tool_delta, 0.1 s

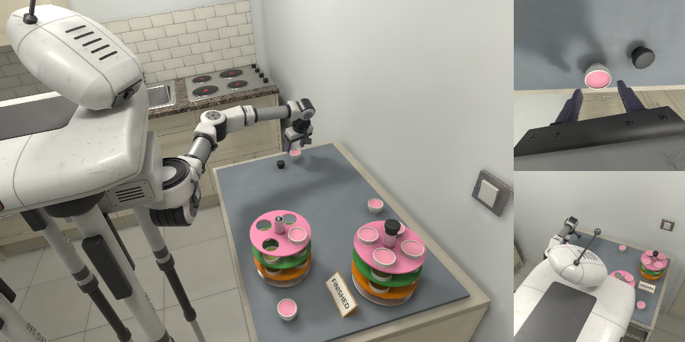R 85 732 1187, -17 93 33, -88 0 -48, 63. Base. Camera 808, -7 58 81, 99 11 0

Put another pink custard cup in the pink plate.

R501500503500500500500 B500500500
